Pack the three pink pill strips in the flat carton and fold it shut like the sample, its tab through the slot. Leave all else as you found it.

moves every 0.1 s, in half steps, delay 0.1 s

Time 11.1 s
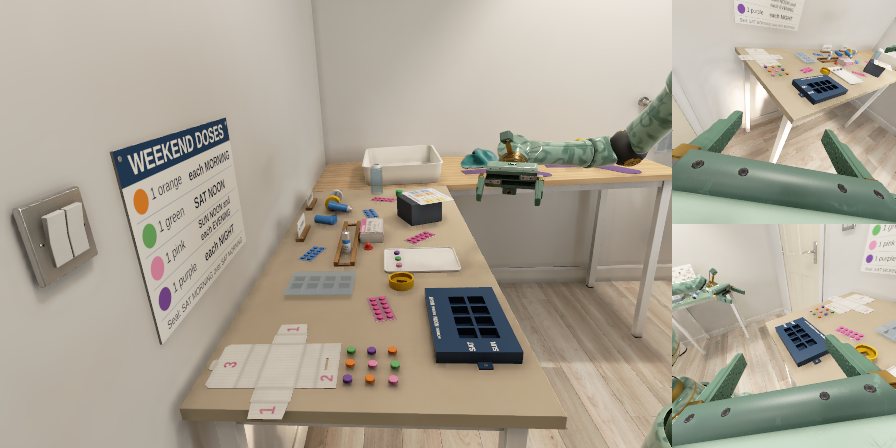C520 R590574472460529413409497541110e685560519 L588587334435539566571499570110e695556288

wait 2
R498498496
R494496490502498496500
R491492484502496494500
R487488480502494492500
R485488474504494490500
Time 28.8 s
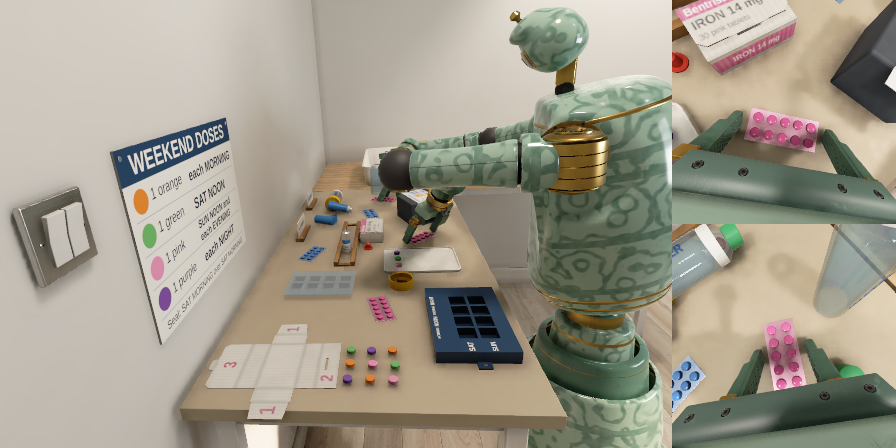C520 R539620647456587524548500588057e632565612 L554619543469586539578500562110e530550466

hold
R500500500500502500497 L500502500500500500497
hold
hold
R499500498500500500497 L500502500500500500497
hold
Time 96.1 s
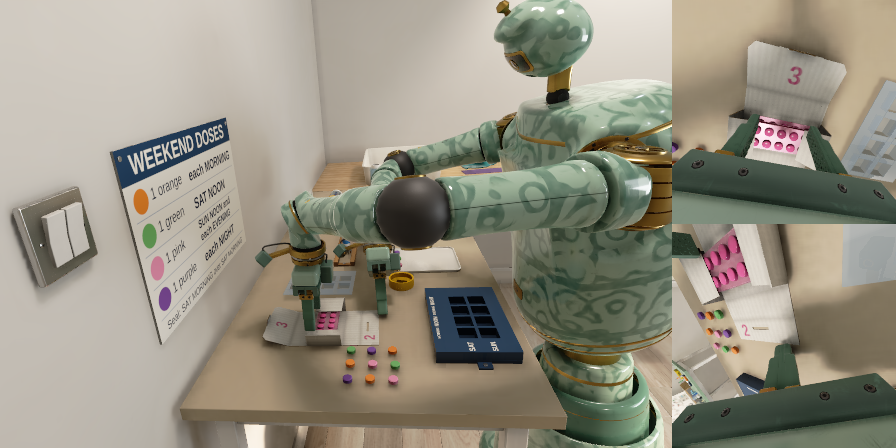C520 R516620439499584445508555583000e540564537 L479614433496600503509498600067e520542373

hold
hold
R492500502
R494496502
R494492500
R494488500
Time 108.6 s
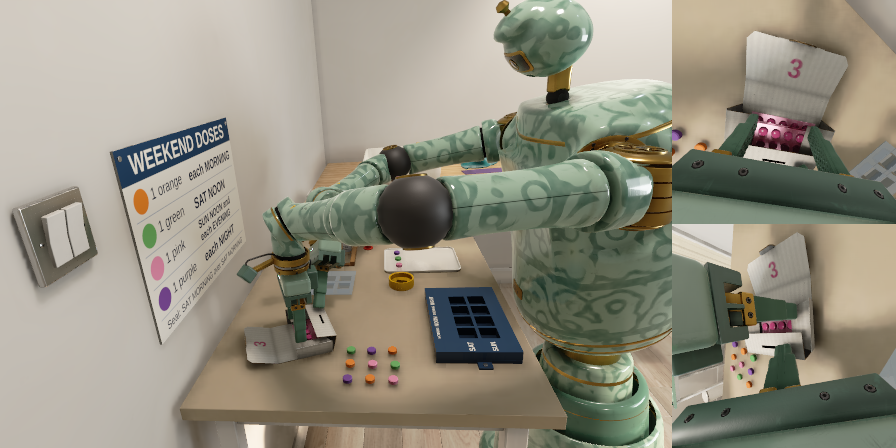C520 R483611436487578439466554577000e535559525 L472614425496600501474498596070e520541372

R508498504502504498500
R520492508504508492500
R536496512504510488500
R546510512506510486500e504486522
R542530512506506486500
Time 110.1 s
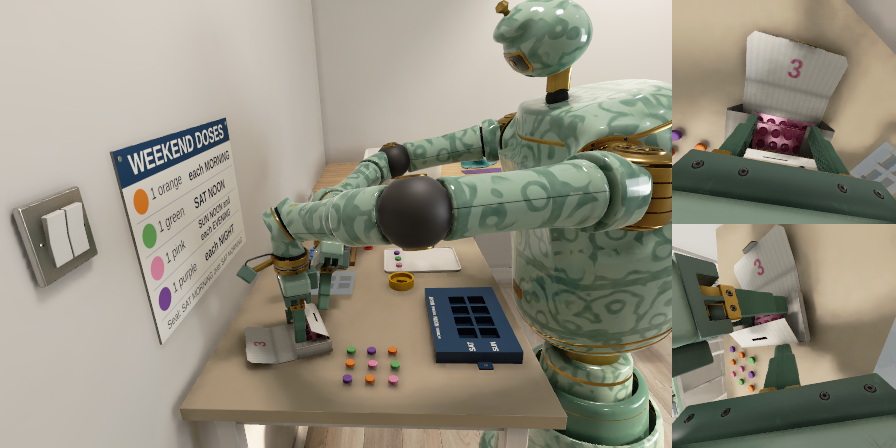C520 R485613436485580442478554581000e535557526 L471614425496600501473497596070e520541371

R488488498496494508500
R490496500498486506500
R492502500500480506500
R494504500500486504500
hold
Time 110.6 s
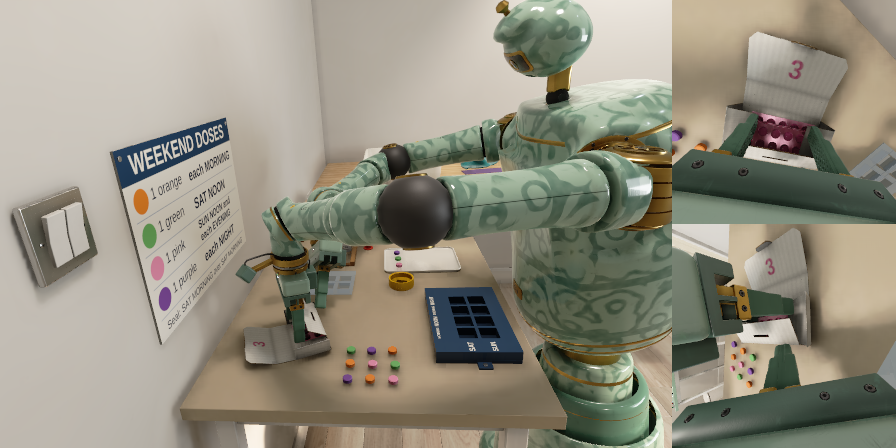C520 R484612436488579439467554577000e535558526 L471614424495600501473497596070e520541371

hold
hold
R504502502500502500500
R514502506502506498500
R514498504
R508492502
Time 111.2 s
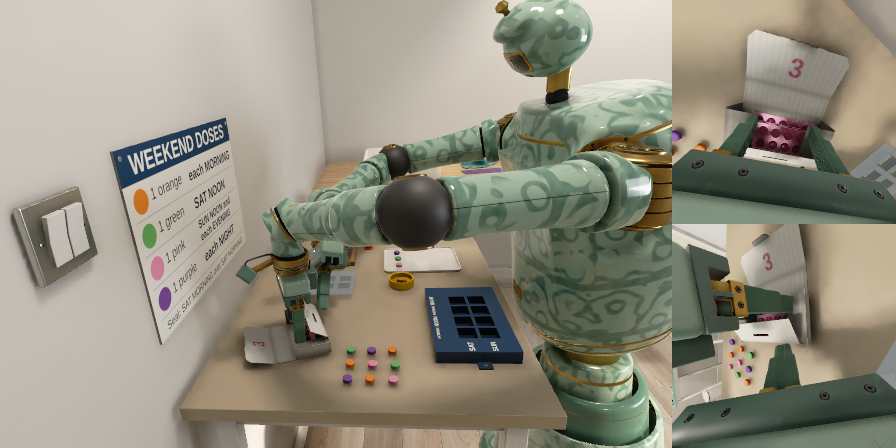C520 R485613436488579440468554578000e535558527 L471614424495600501473497596070e520541371

R502492502
R500492502
R500494500
hold
hold
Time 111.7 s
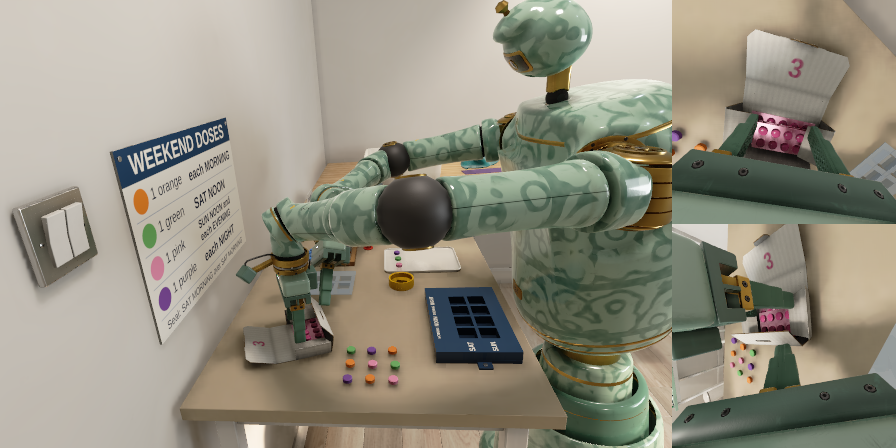C520 R486611437488579440469554578000e535557528 L471614424495600501473498596070e520541372

hold
R494502496500500502500
R490504494500498502500
R490506494500496500500
R494506496500494498500
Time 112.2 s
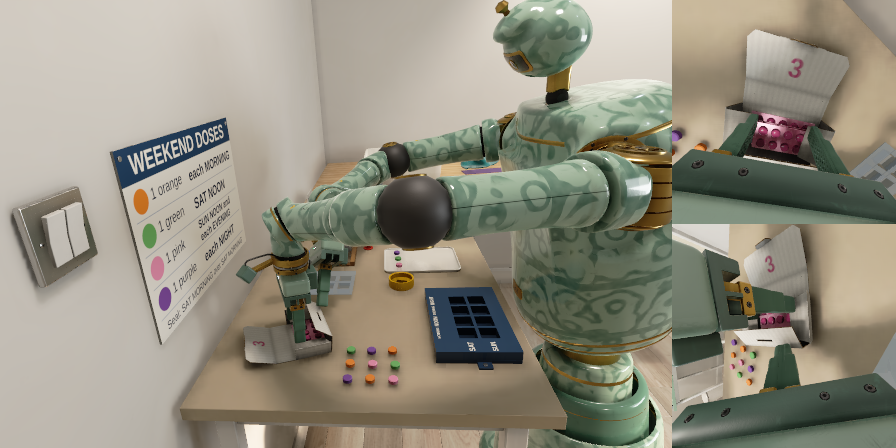C520 R484611436488579440468554578000e535557527 L471614425495600501473498596070e520541372

R496506498500494496500
R498506498502496496500
hold
R500504500502498498500
R502504500
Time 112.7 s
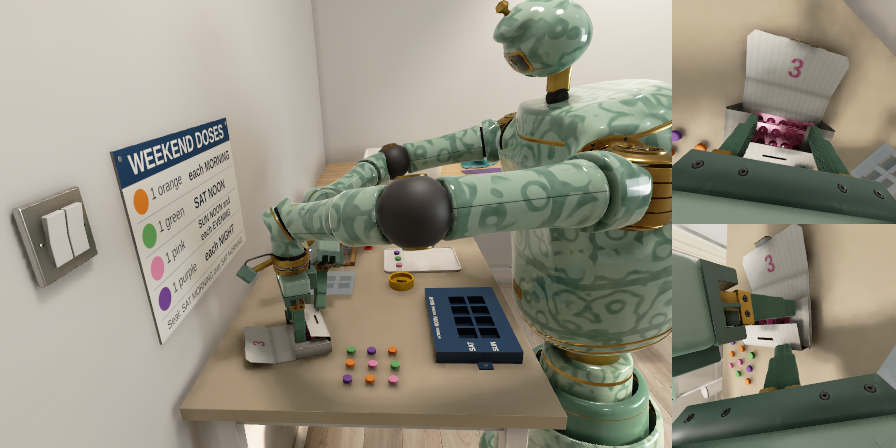C520 R483612436491580440466554577000e534557524 L471614425495600501473498596070e520541372

hold
hold
hold
R500506498502500498500 L494484496
R500508500502498496500 L482462488498502498473
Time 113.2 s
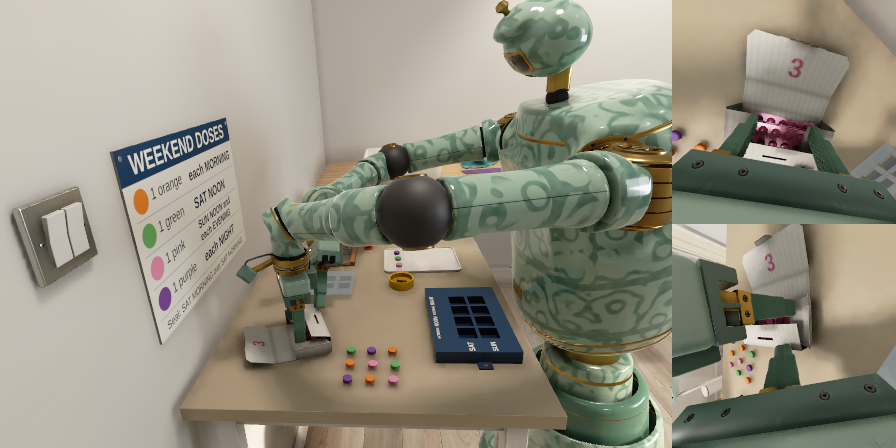C520 R484612436492580441466554577000e534557523 L471614424496600501473498596070e520541372

R502508500502496494500 L452456472
L430468456500502502460e496496520
R500510500502498496500 L424484452506500508479
L428494456514498518482
L440506466520496524500
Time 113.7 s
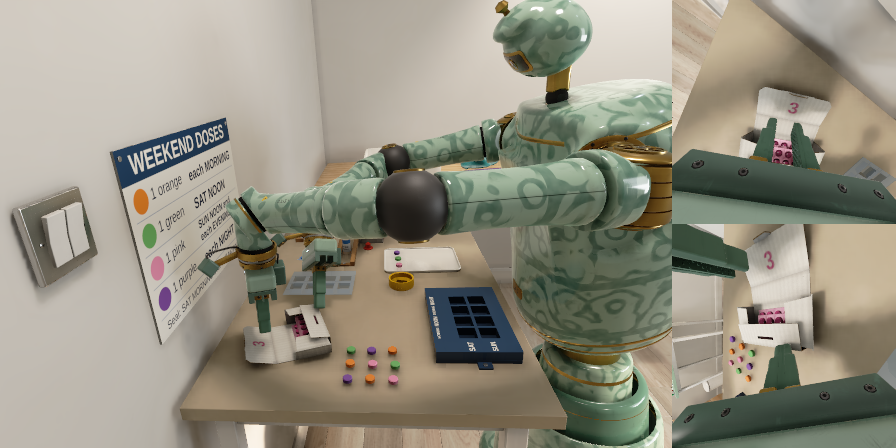C520 R483612436496581441466555577000e534557522 L456606415493600504474494596011e520540374

L452512476524496528490
L460520482524496528500
L466530482520498526500
R502510500502500498500 L480544490514498518500
L496550498
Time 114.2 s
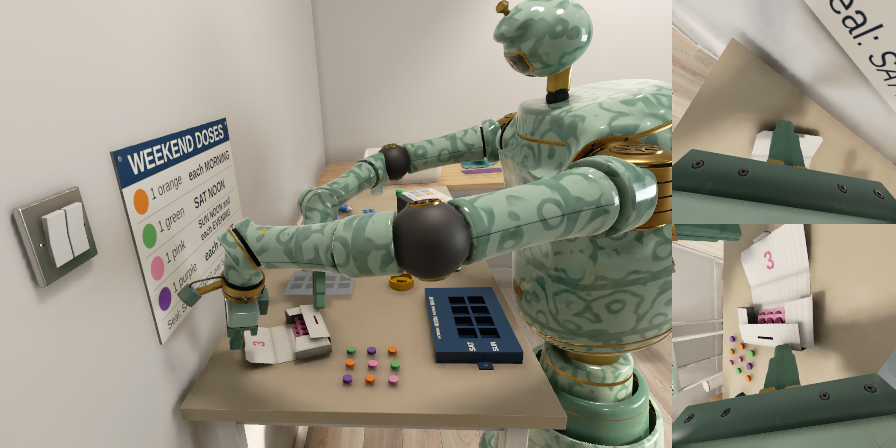C520 R483612436496581441466554577000e534557521 L445611409470593522476471592000e522547363

L506532504
L512510504e502496492
L514494502
L512486502
L512482504500502496500
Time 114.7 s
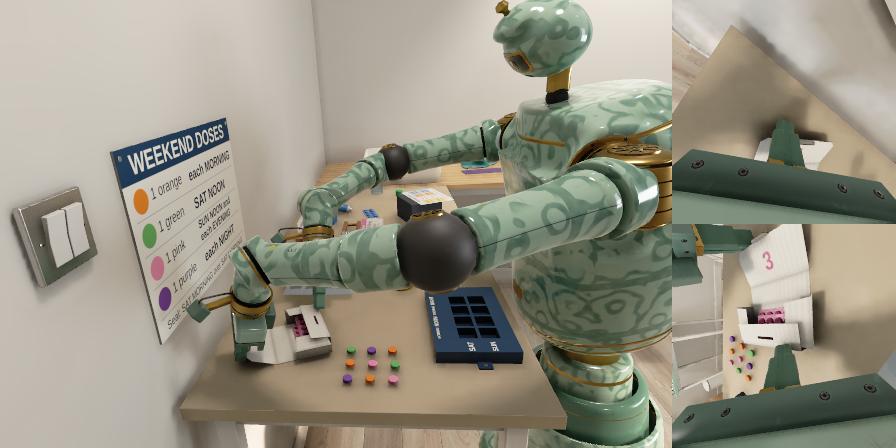C520 R483612436497581441466554577000e534557521 L447616410468592523476469592000e524550360

L514476506502504492500
L518470508504504486500
L522470508504506484500
L526478508504506482500
L528484508504506484500
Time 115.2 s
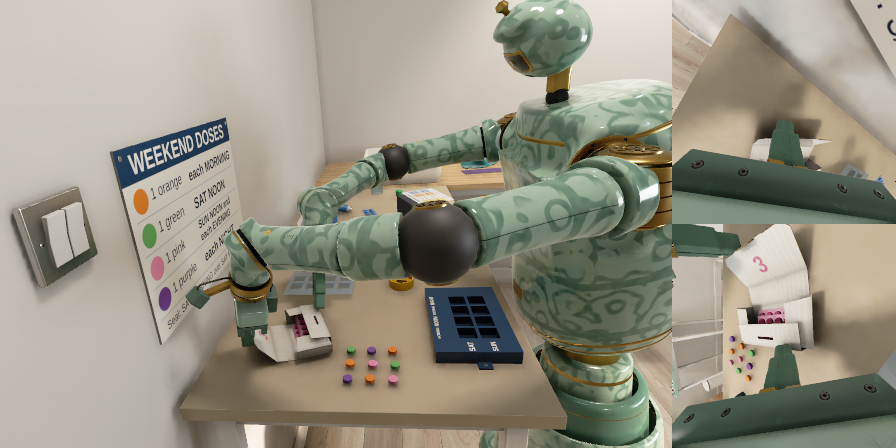C520 R483612436497581441466554577000e534557521 L451609411479594526476469592000e524547359

L528492508502504490500
L526498508
L516502504
hold
hold
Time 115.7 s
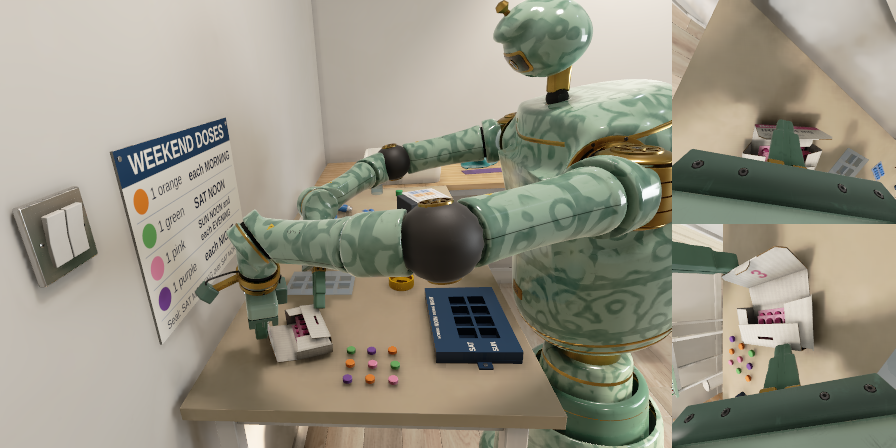C520 R483612436497581441466554577000e534557521 L457608413485595528476469592000e524545358

hold
hold
L500502500
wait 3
L516488502502496506500
L534478504506490512500e524472450
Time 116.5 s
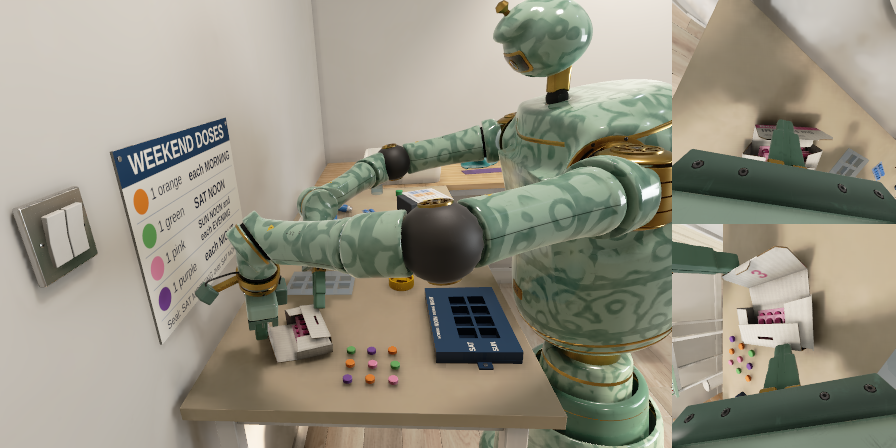C520 R483612436497581441466554577000e534557521 L457608413485595528476469592000e524546358

L544474506506490516500e530470444
L548478510504494518500
L550488514506496514500
L548498512508498508500
L540508510508500502500
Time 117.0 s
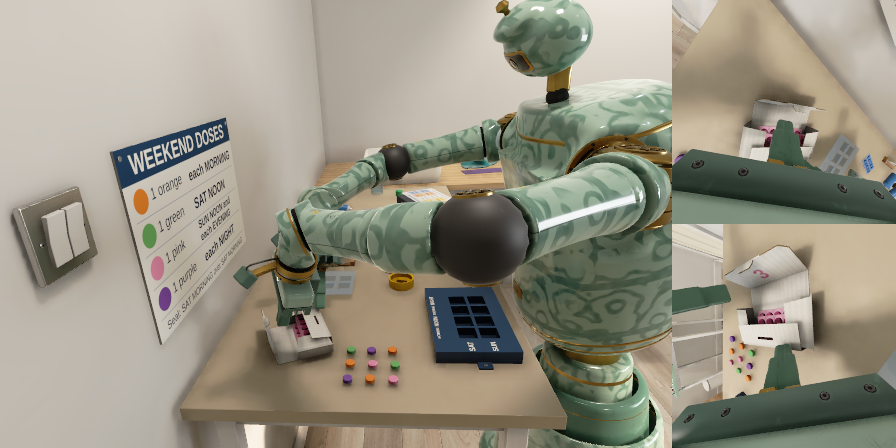C520 R483612436497581441466555577000e534557521 L468603415470590531475461589000e531540345

L532514510506502498500
L522514508504502496500
L514512504502502494500
L508508502
hold
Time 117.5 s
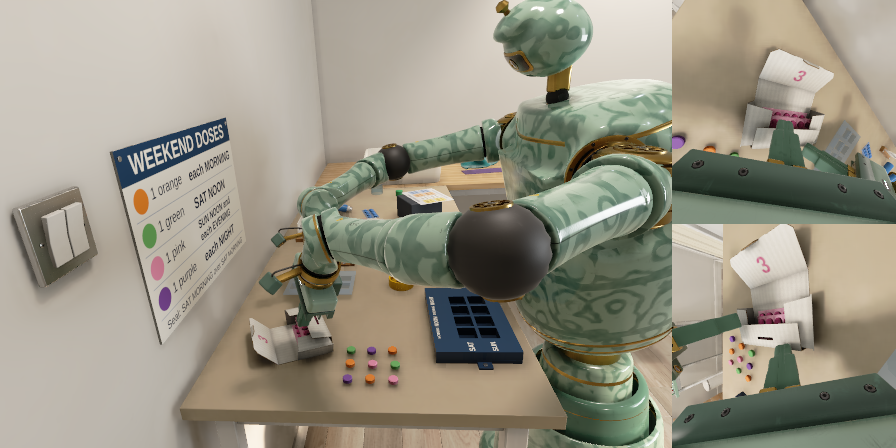C520 R483612436497581441466554577000e534557521 L476606417471589535475457587000e534542341

hold
hold
L476494506502496496500
L452490512502492492500
L442492512502490492500
L442494510504488492500
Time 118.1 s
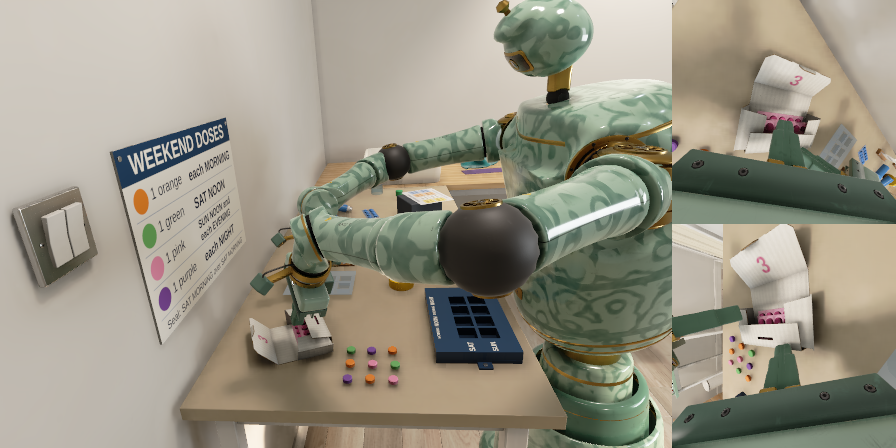C520 R483612436497581441466554577000e534557521 L471605418474590536471458586000e531542345

L444494510506488494500
L440496510506488494500
L422500508506488490500
L408510506508488488500
L430528504510492490500
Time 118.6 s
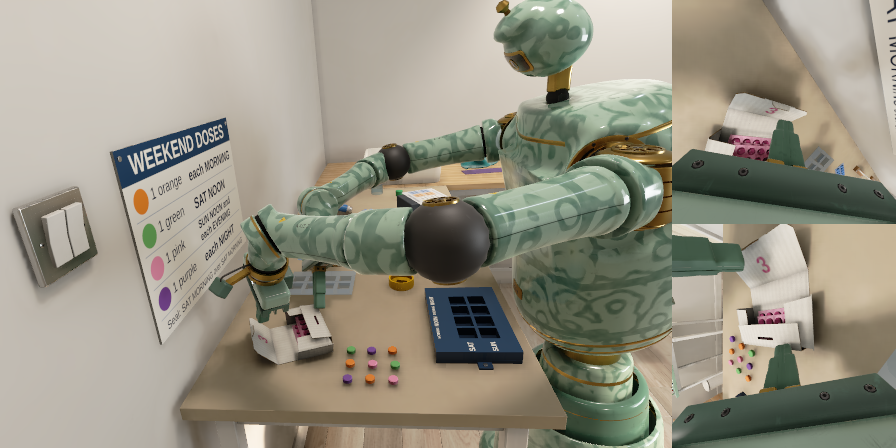C520 R483612436497581441466554577000e534557521 L454604421477590537459456580000e524545358

L460542500510496492500
L494544500508502494500
L518540506506506492500e500520508
L532530510508508486500e502514500
L540520512512510482500e502516500
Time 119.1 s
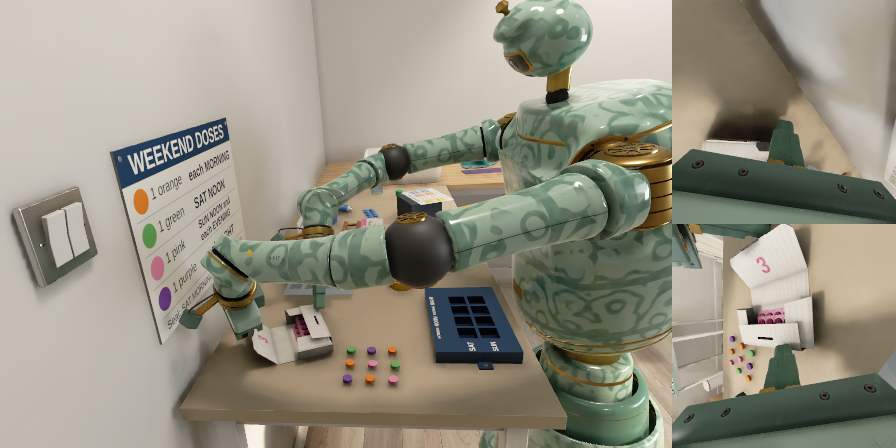C520 R483612436497581441466555577000e534557521 L446614422485588544454454576000e521554372

L540520512512512482500
R498510500502500500500 L536526512508510484500
L528536512504508488500
L522544508502506490500
hold
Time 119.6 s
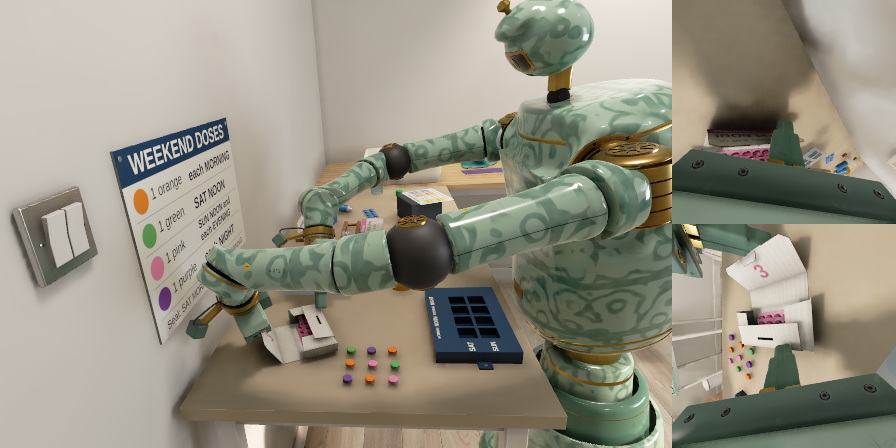C520 R484612436497581442466554577000e534557521 L452613424499585553453453574000e521556373

hold
hold
hold
hold
hold
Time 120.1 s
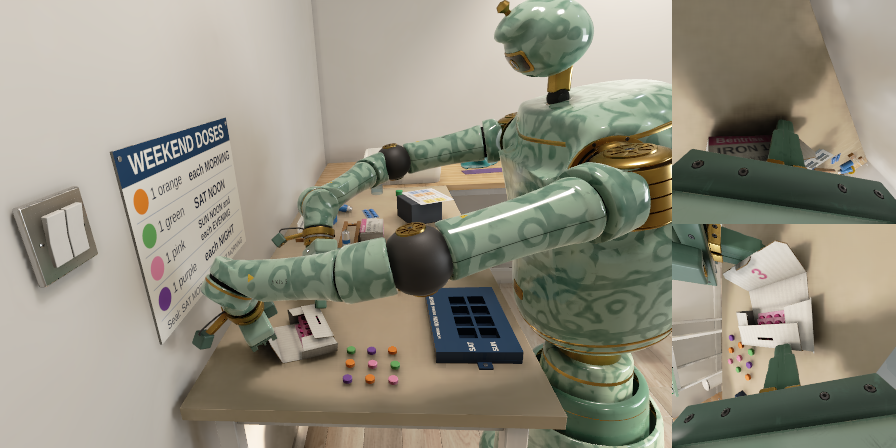C520 R484612436497581442466554577000e534557521 L455618424502585553453454575000e521559374

hold
hold
hold
hold
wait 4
L502502504
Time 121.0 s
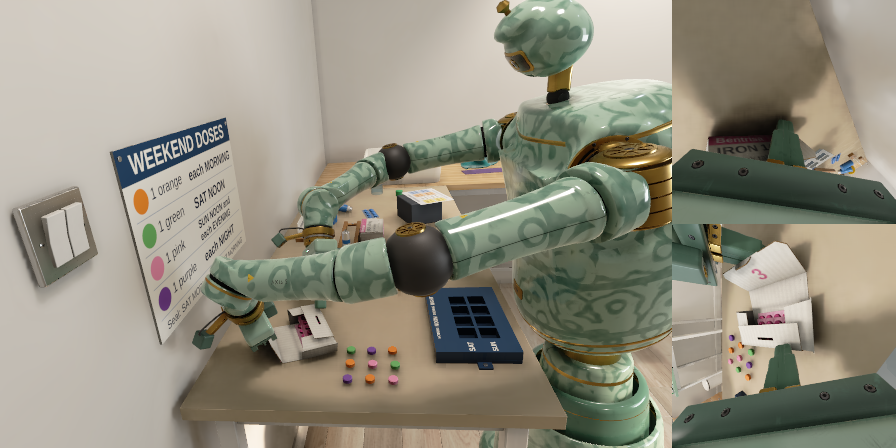C520 R484612436497581441466554577000e534557521 L455618424502585553453454575000e521559374

L508498504498496500500
L512498506
R498510500 L514496504
L512490502
L508486502
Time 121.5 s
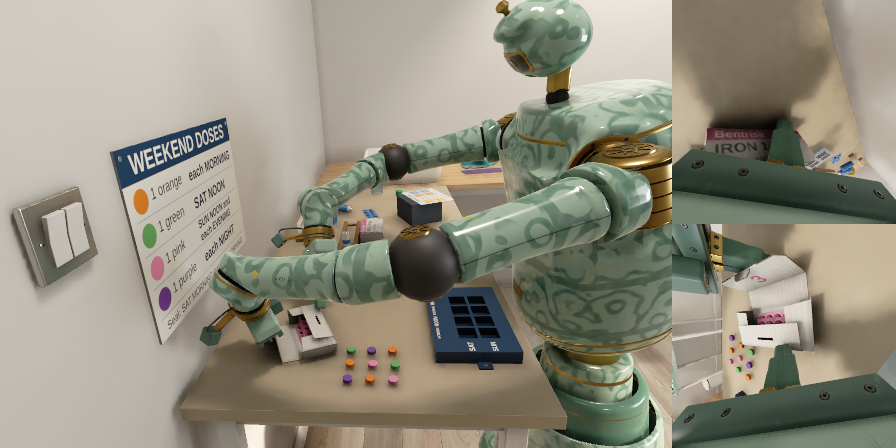C520 R484612436497581441466554577000e534557521 L457617426501585552452455575000e522558369

L506490500
hold
L502498500
hold
hold
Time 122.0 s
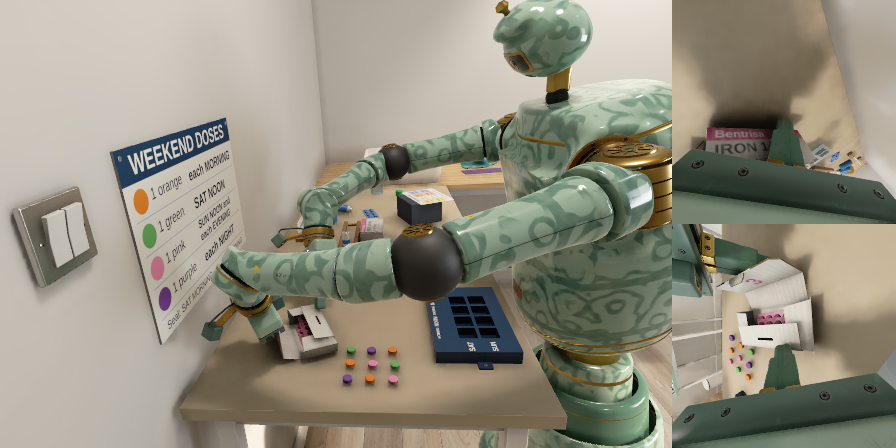C520 R484612436498581441466554577000e534557521 L458615426501585553451455575000e522557367

hold
L506494502
L510488504
L514486504
L516488506502502498500
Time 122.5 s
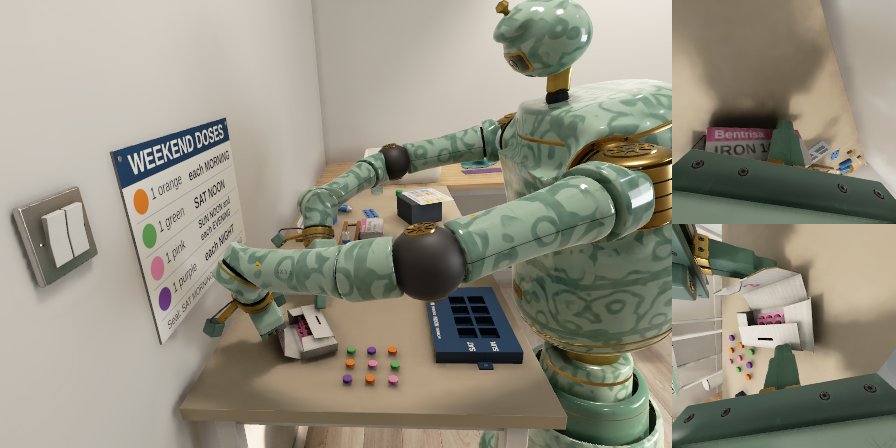C520 R484612436497581441466554577000e534557521 L459613426501585552452454575000e522556366

L516490506
L518490506502502496500
L520492508502502496500
L520496508502502496500
L520498508502502496500
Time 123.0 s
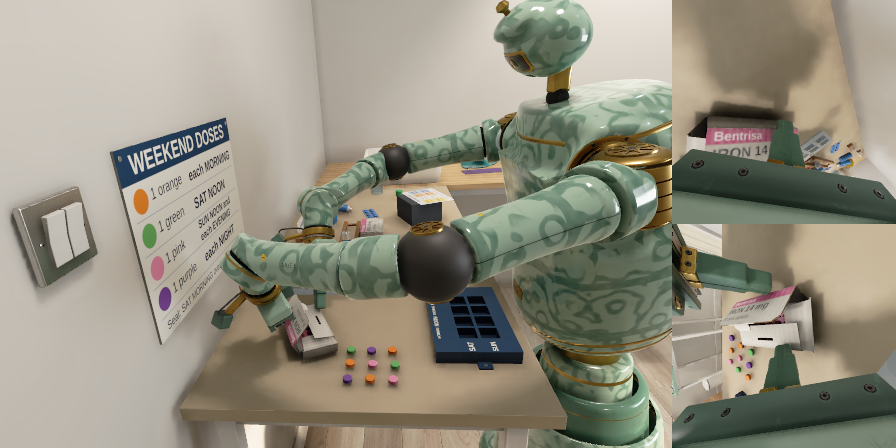C520 R484612436497581441466554577000e534557521 L464610427503584554452454575000e523554362

L518500506502504496500
L510500504
L502502502502500498500
hold
hold
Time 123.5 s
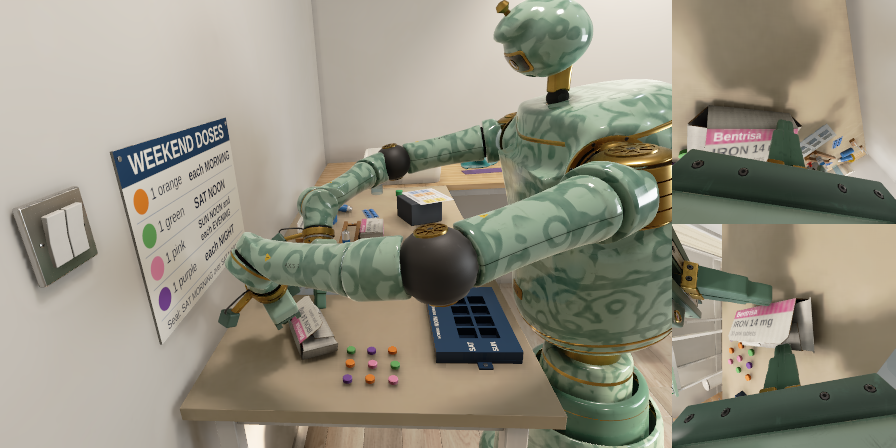C520 R484612436497581441466554577000e534557521 L466610428506583555451454574000e524554360

hold
L504500502
R500510500 L508498504
L510498504
R502510502 L510498504
L512496504
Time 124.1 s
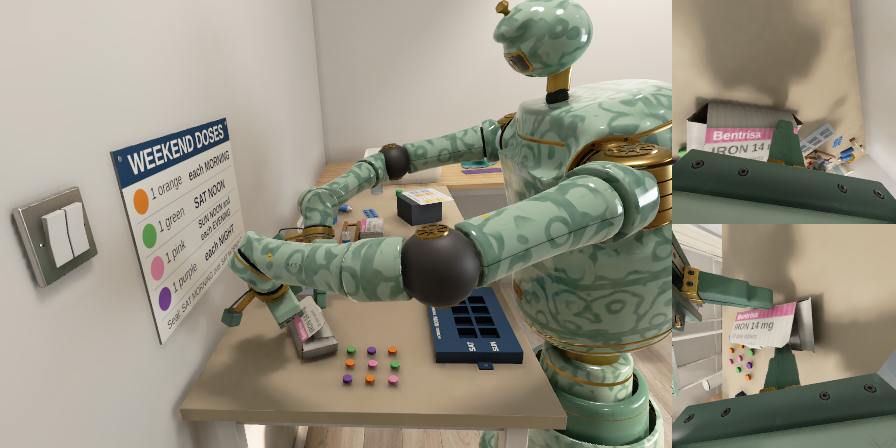C520 R484612436497581441466554577000e534557521 L468610429506583555451454574000e524554359

L512498504
R504510502 L506500502
L500502500
L494502498498500502500
L490502496498500506500
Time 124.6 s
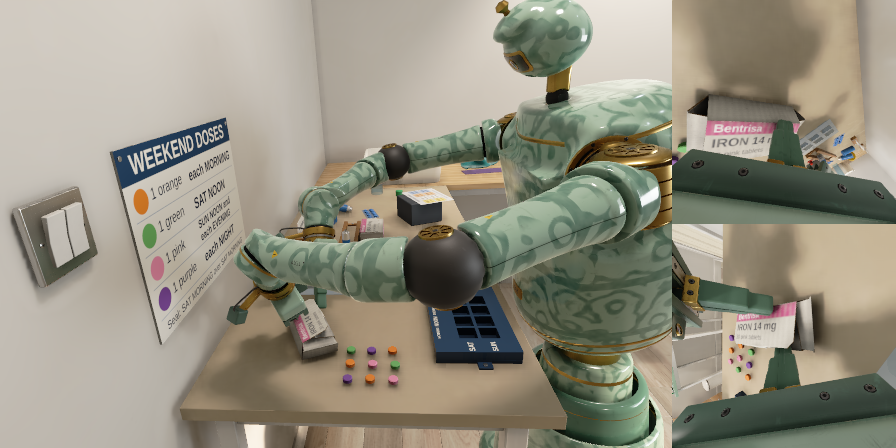C520 R484612436497581441466554577000e534557522 L470609429506583555451454574000e525554358

L492502498
hold
hold
L500500500
L502496500
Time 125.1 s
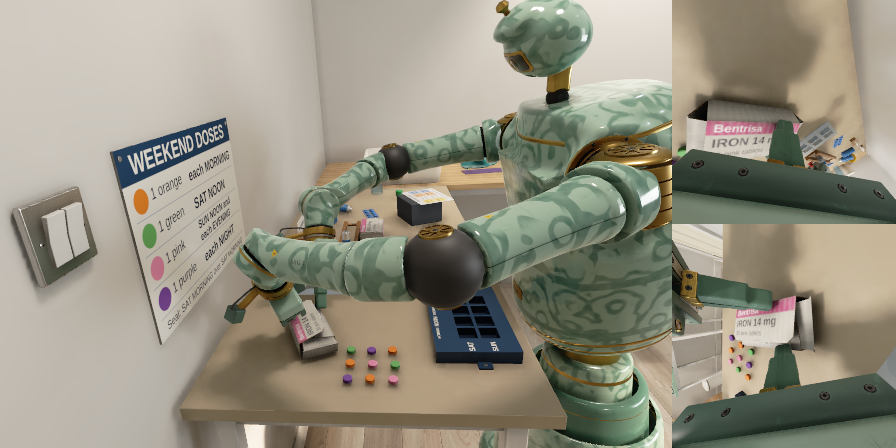C520 R484612436497581441466554577000e534557522 L468609429503584555453453575000e525554358

L504492502
L506490502
L506496502
L504504500
L502508500
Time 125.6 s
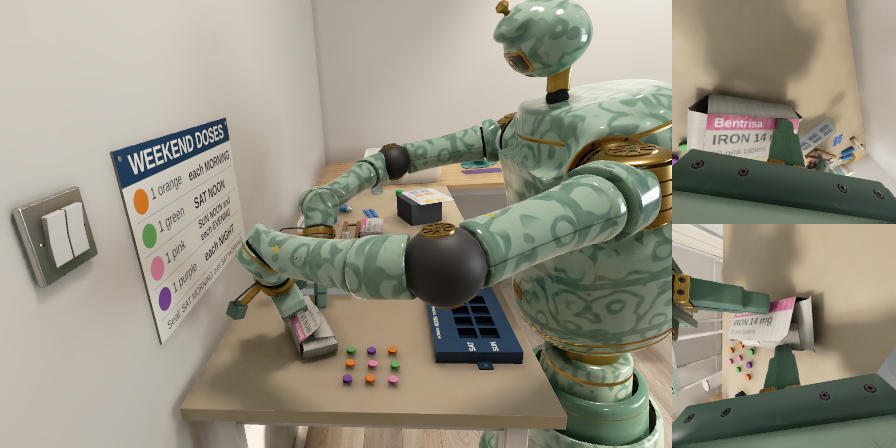C520 R484612436497581441466554577000e534557522 L469608429503584554452453575000e525553357

L500508500
hold
hold
hold
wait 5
L498504500498500502500
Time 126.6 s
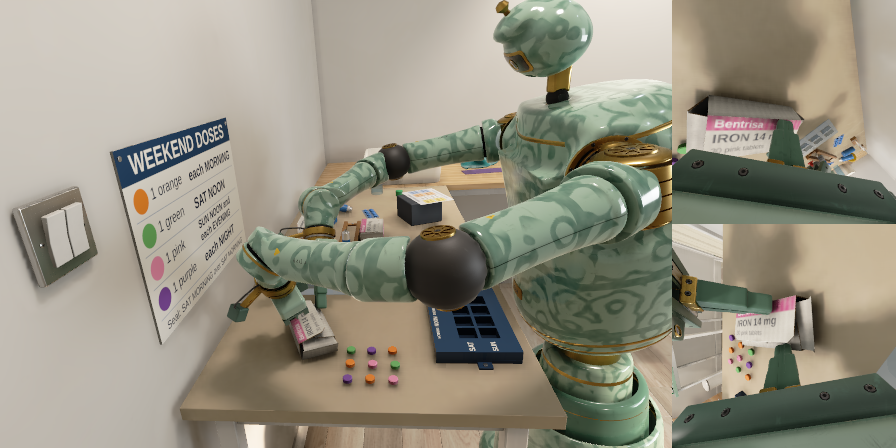C520 R484612436497581441466554577000e534557522 L470609429503584555452453575000e525554357

L496504498498500504500
L496504498498502506500
L494504498498500508500
L496504498498500506500
hold
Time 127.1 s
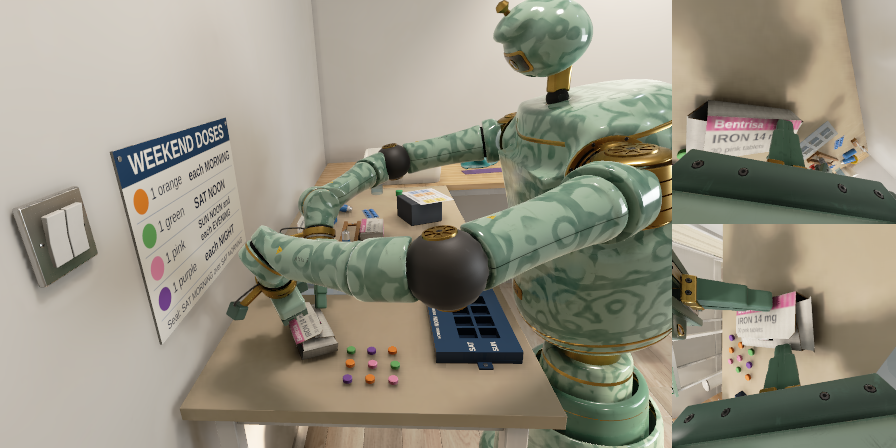C520 R484612436497581441466554577000e534557522 L468609429499585553455452575000e526553356

hold
hold
hold
L502504500496500506500
L502504500494500512500
L504504500494500514500
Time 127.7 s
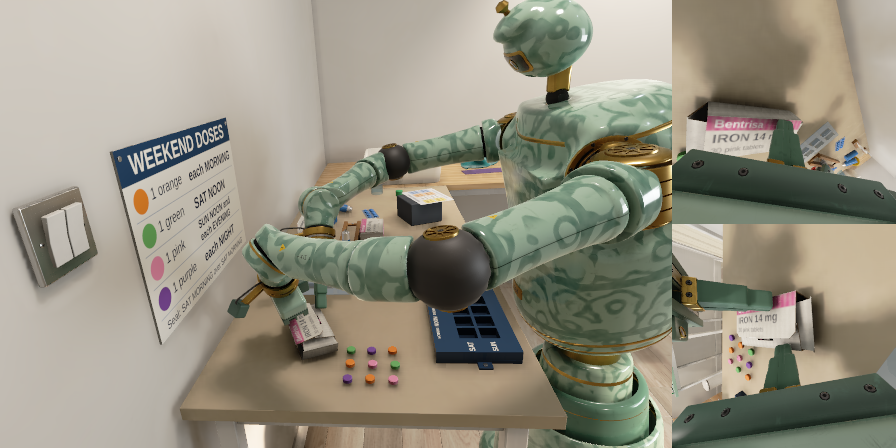C520 R484612436497581441466554577000e534557522 L469609429496585552457452576000e526553356

L504506500496500514500
L504506500496500514500
L504508500494500514500
L504508500494500514500
L504508500494500514500
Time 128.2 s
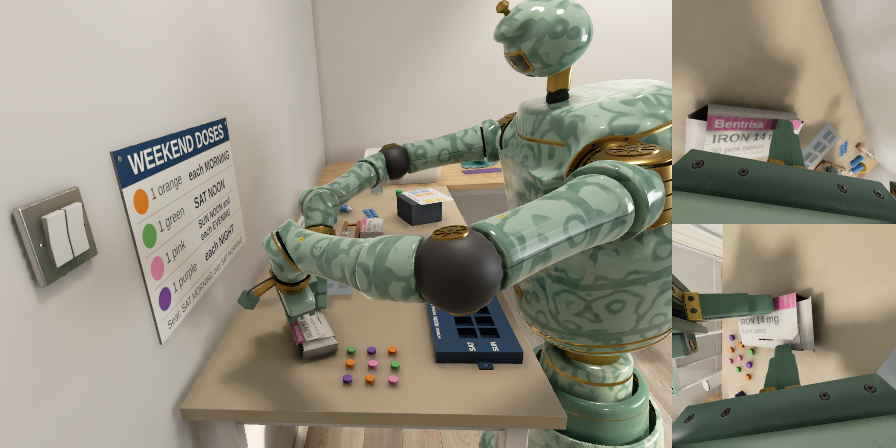C520 R484612436497581441466554577000e534557522 L469610429484586548464450578000e528552352

L502510500496500512500e502492494
L502510500496500510500
hold
hold
hold
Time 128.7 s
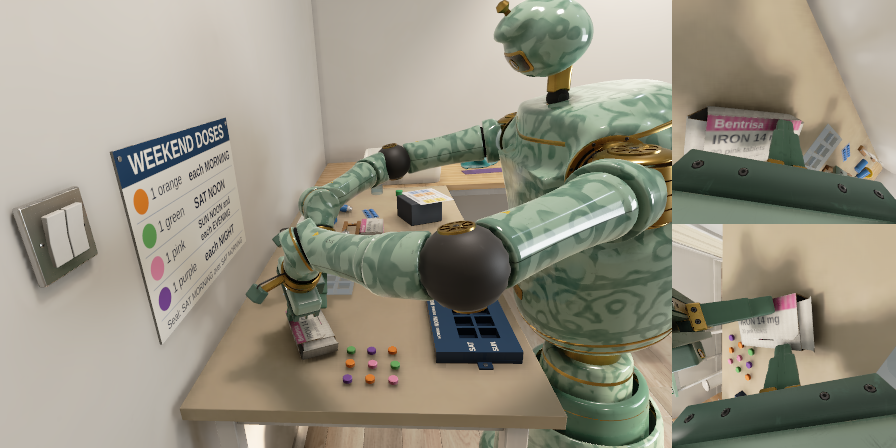C520 R484612436497581441466554577000e534557522 L469610429476585546468448579000e528550350

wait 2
R498490504502502500500 L504490494498500500500
R492474508504504502500 L510474484494498504500
R478472520504510510500 L526474456488494514500
R470484530506516514500 L546488428484492522500
R462494536506518516500 L554498414482490526500
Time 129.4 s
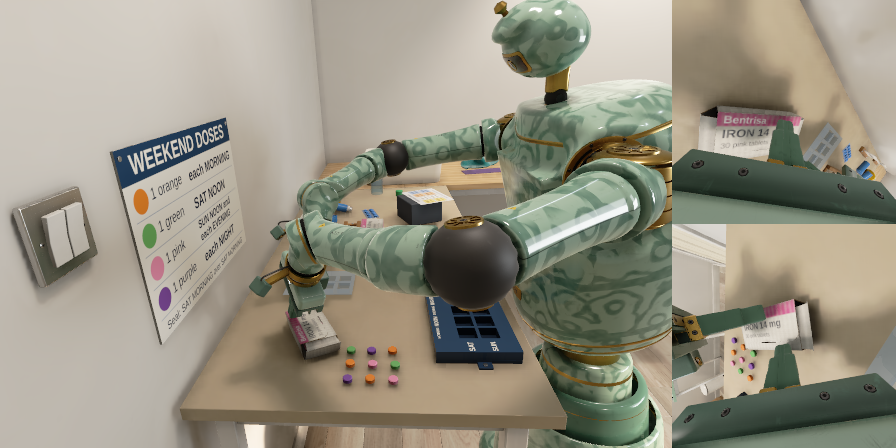C520 R482608438492582443467552579000e534554524 L472606425471586542469451581000e531547345

R458498538506518518500 L552502414480490526500
R464510536506518516500 L546514422482492524500
R472524530506514512500 L538528438486494520500
R486540514504508508500 L522544466492496510500
R496548498 L506548494
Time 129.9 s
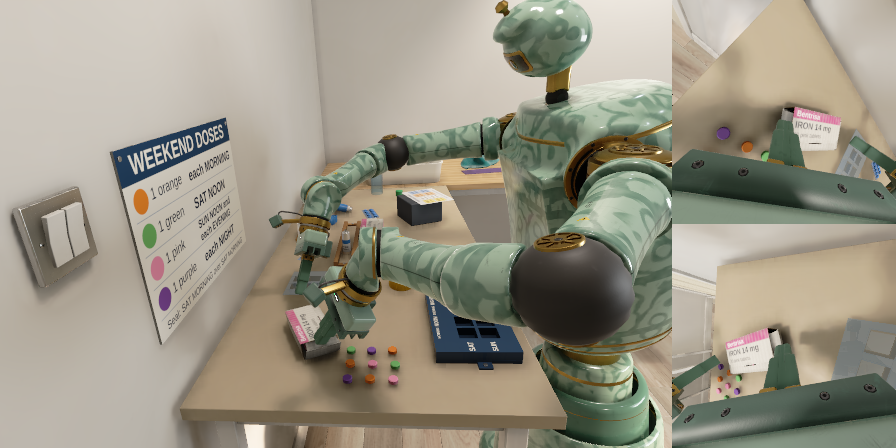C520 R472610447472582450473543586000e535552528 L485609404449582526473457586000e546547328

R504530484 L496530516
R508508476 L492506526
R510494474 L492494526
R510494478 L494494522
R506496488 L498496514
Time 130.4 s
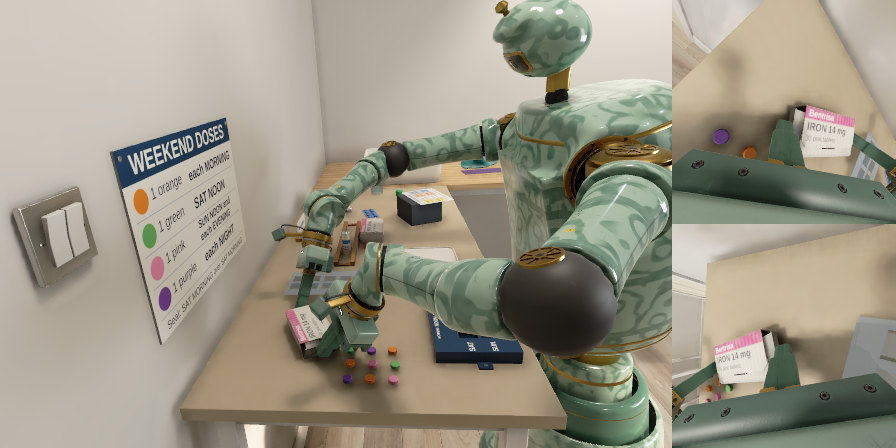C520 R473616443470582451474542587000e534556525 L484615407448582524472457586000e543551331

hold
hold
hold
hold
R498494514 L508494484500500502500
R492486536500500500529 L516484464498500502529
